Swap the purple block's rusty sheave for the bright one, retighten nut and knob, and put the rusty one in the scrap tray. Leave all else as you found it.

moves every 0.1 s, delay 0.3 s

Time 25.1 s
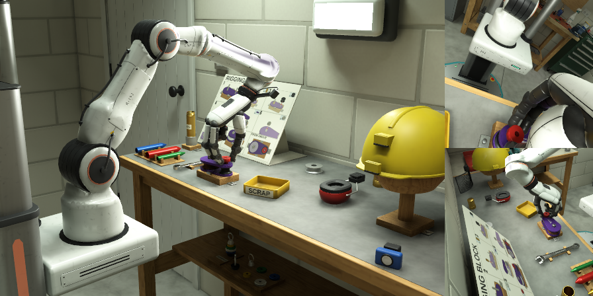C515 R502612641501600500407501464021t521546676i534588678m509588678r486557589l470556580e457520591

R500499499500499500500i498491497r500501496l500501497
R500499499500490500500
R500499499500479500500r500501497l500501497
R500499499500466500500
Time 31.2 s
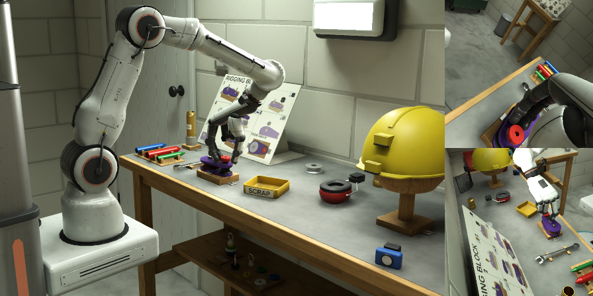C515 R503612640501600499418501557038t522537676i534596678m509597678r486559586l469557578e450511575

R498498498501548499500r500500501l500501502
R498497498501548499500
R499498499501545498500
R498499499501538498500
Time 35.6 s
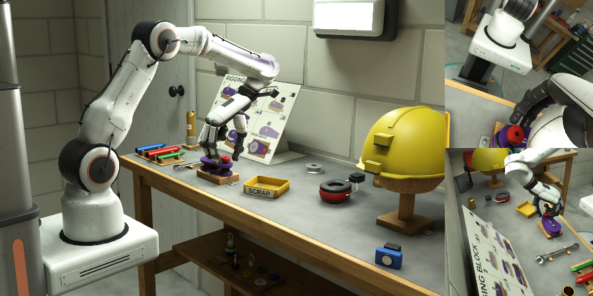C515 R502612641501600499407500464039t521537676i534596678m509597678r486557594l469555584e457520591

Rt501511497i499495498m500496498r500500496l501501496
Rt501517495i499490497m499491497r500500496
Rt501510497i499493498m500495498r500500496l501501496
Rr500500496l501501497
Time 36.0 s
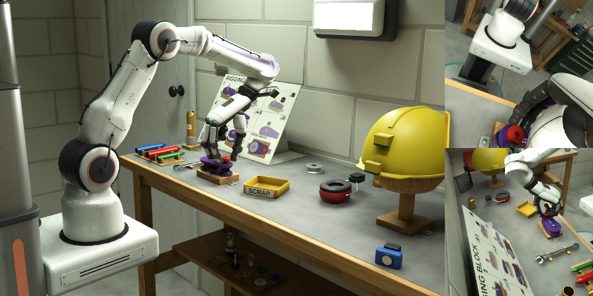C515 R502612641501600500407500464028t521542676i534591678m509592678r486557594l470555584e457520591

Rr500500496l501501497
Rt501510498r500501496l500501497
Rt501511497r500501496l500501497
Ri499493498m499495498r499501496l500501497
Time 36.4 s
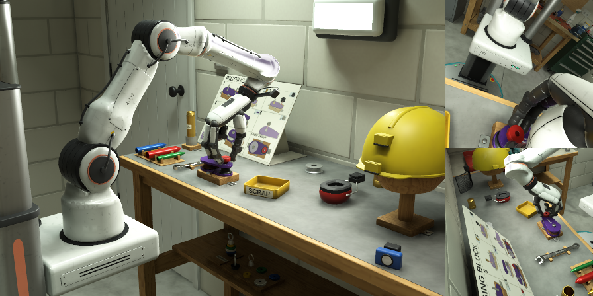C515 R502612641501600500407500464022t521546676i534589678m509589677r486557588l470557579e457520591

Rt501512497r499501497l500501497
Ri499492498r499501497
Rt501513496m500494498r500502498
Rl500500499
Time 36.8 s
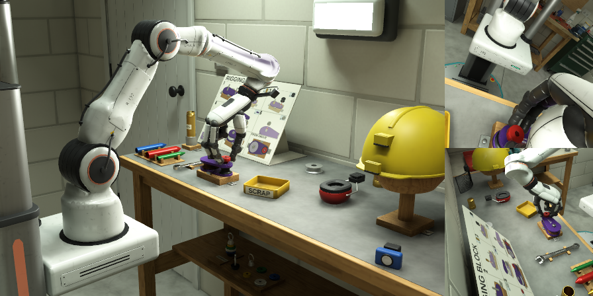C515 R502612641501600500407500464022t522546676i534589678m509589677r486558583l470558575e457520591

R499499499t501514496i498492498r500502499
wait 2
R499499499500490500500t502515496i499491498m500493498
R499499499500477500500
R499499500500463500500
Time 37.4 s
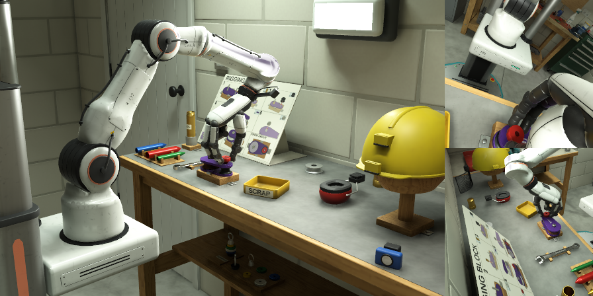C515 R502612641501600500407500464022t521546676i534589678m509589677r486560579l469559572e457520591

R499499500500454500500t501516495
R499499500500449500500
R499499499499448499500
R499499499499449499500
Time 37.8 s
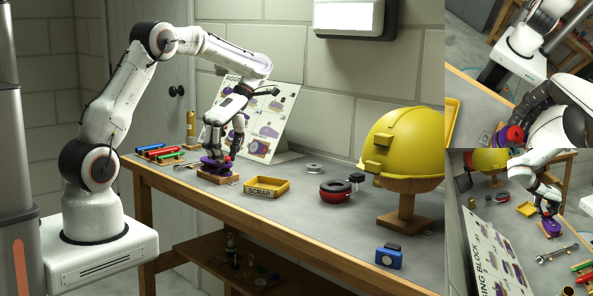C515 R502612641500600501423501436021t522546676i534588678m509588677r486561579l469559572e454520594

R499499499499448499500
R499499499499448499500
R499499499500448499500
R499499498500448499500
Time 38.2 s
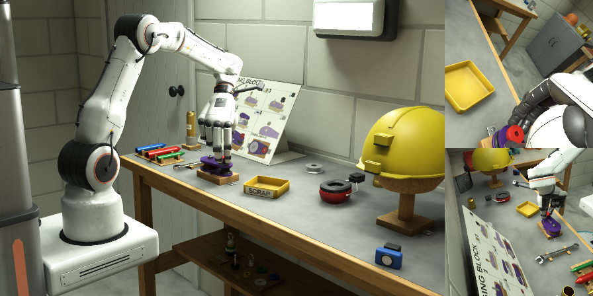C515 R502612641499600501489501401021t522546676i534588678m509588677r486561579l469559572e444515593

R500499498501450499500
R500499498501449499500
R500499498501450499500
R499499498501450499500
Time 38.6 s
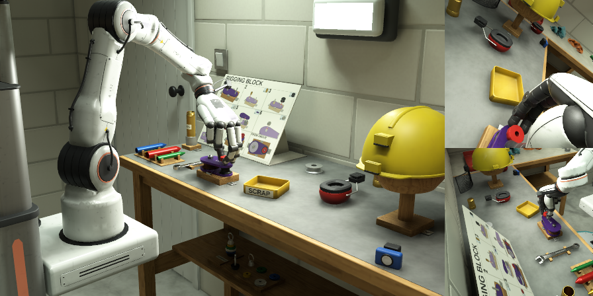C515 R501611641499600500563500422021t522546676i534588678m509588677r486561579l469559572e431507580

R499499498501452500500
R500499498502460500500
R500500498502469500500
R499500499502474500500
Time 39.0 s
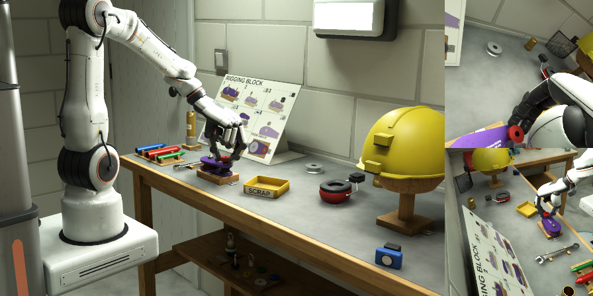C515 R501611641500600499598500478021t522546676i534588678m509588677r486561579l469559572e420503560

R500500499502477500500t499515496i498491497
R500500499502481500500
R500500499501483500500
R500500499501484501500
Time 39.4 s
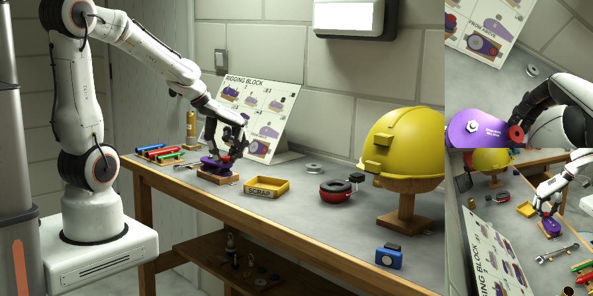C515 R501611640500600499592500539021t522546676i534588678m509589677r486561579l469559572e413503551

R500500499501484501500
R500500499501484501500
R500500499501485501500
R500500499501485501500
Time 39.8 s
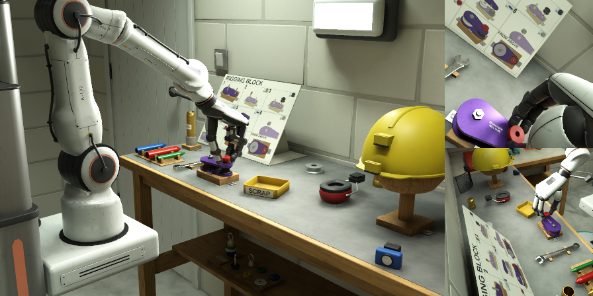C515 R501611640501600499578500563021t521546676i533588678m509589677r486561579l469559572e411503550

R500500499500483500500
R500500499500481500500
R500500499501480501500
R500500499501478501500t502516495
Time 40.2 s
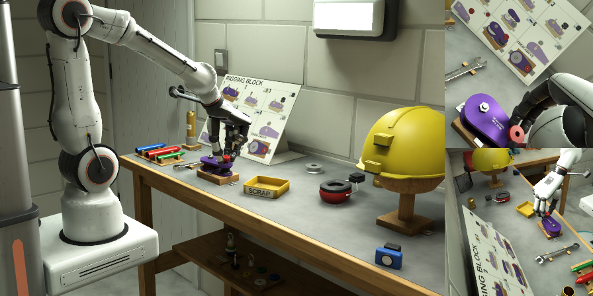C515 R501611640501600500561500580021t521546676i533588678m509589677r486561579l469559572e412503552

R500499499500474500500
R500499500500470500500
R500499500500466501500
R501499500500460501500
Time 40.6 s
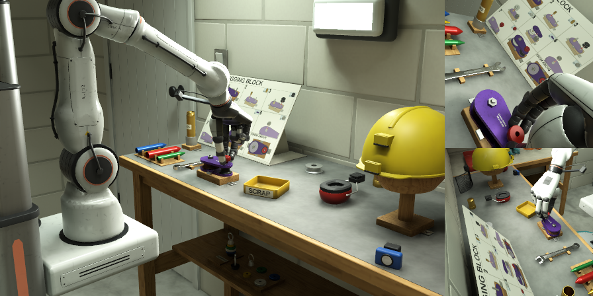C515 R502611640501600500534500594021t521546676i533588678m509589677r486561579l469559572e417503555

R501499500500456501500
R500499500500452501500
R500499500499453502500
R500499500498461502500
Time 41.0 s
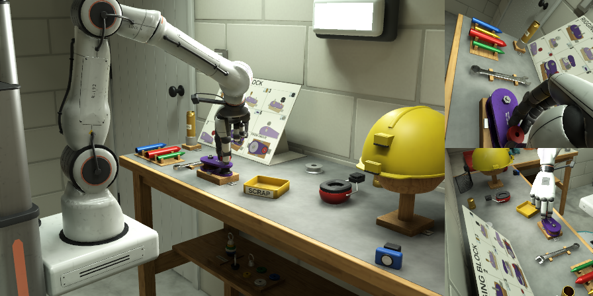C515 R502611640502600500484500599021t521546676i533588678m509588677r486561579l469559572e429504562

R500499500498472502500
R500499500499485501500
hold
hold
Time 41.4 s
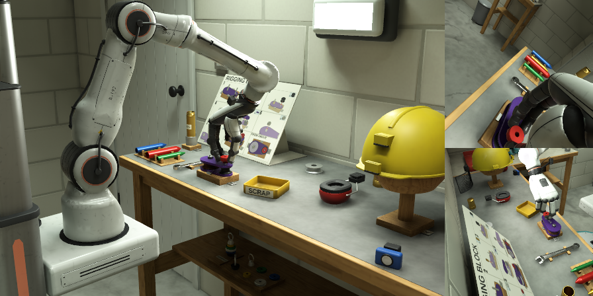C515 R502611640502600501426500567021t522546676i533588678m509588677r486561579l469559572e446509572

Rt500515496m500495498
Rt500507498i499496499m500498499
Rt500499500i500501500m500501500
hold
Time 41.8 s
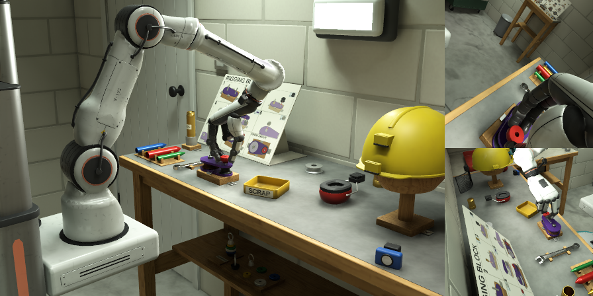C515 R502611640501600501418500557021t522546676i533588678m509588677r486561579l469559572e449511575

Rt500499500i500502500m500502500
Rt500499500i500502500m500502500
Rt500497500i500503500m500503500
Rt499493500i500506500m500505500r500497504l500499502
Rm500505500r500497509l501497508
Rr500497509l501498505
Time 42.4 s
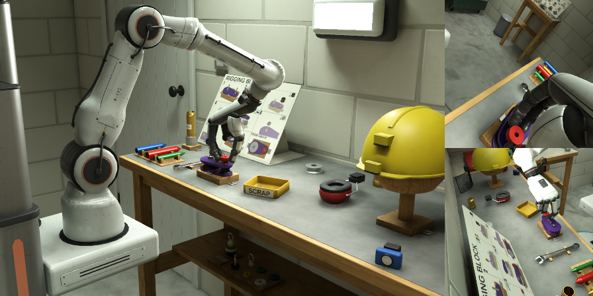C515 R502611640500600500418500557026t522543676i534591678m509590677r486561579l469559572e449511575

Rr500499503l502497505
R499499499500507500500r500500503l501498504
R499499499500517500500r500501505
R499499498500530500500
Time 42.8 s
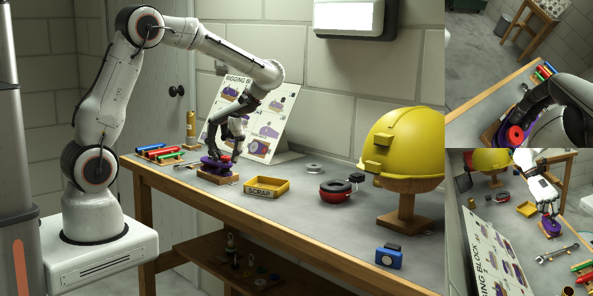C515 R502611640500600500418500557039t521536676i534597678m509596677r486557588l469556578e449511575

R498499498500543499500m500500501r500500503l500501502
R498499498501549499500
R498498498501547499500l500501502
R499499498501543498500
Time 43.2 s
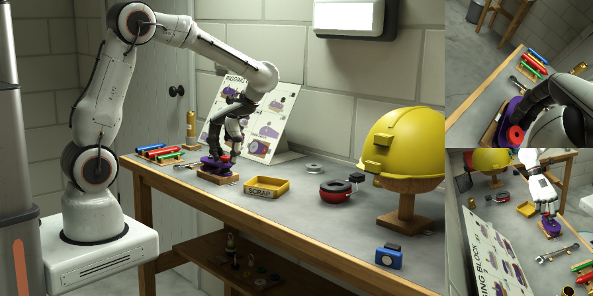C515 R502612640500600499441501581039t521536676i534597678m509596677r486558593l470554582e445508572

R498498499501537498500
R498498499501532498500
R499499500501529498500
R499499500500525498500
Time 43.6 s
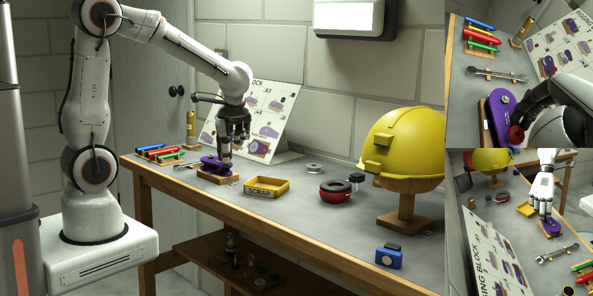C515 R502612640499600499505501600039t521536676i534597678m509596678r486557594l469556585e427503561

R499499499500522498500
R499499499500520498500
R499499500500517499500
R500499500500516499500
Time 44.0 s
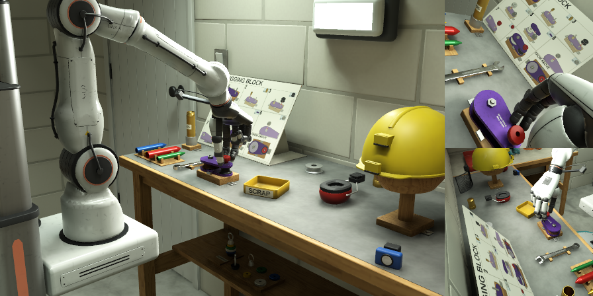C515 R502611640499600500545501589039t521536676i534597678m509596678r486557594l469556585e416503555

R500499500500516499500
R499499500500515499500
R500499500499515499500
R500499500499516500500
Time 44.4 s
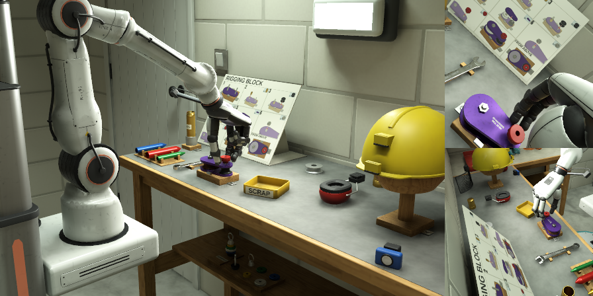C515 R501611640500600500567500574039t521536676i534597678m509596678r486557594l469556585e412503551

R500499500499517500500
R500500500499517499500
R500500500499520499500
R500500500500524500500
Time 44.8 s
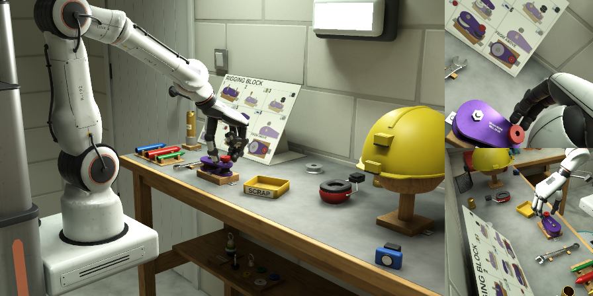C515 R501611640499600500583500556039t521536676i534597678m509596678r486557594l469556585e411503550

R501499500500526499500
R501499500499532499500
R500500501499540500500
R500501501499547501500
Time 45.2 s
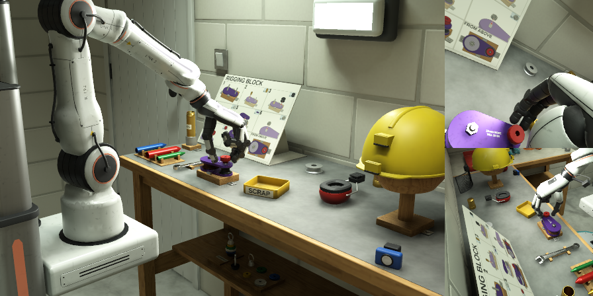C515 R501611640500600501597500526039t521536676i534597678m509596678r486557594l469556585e413503551

R500501501498551501500
R500500501498551501500
R500501501498551501500
R500501500499551502500
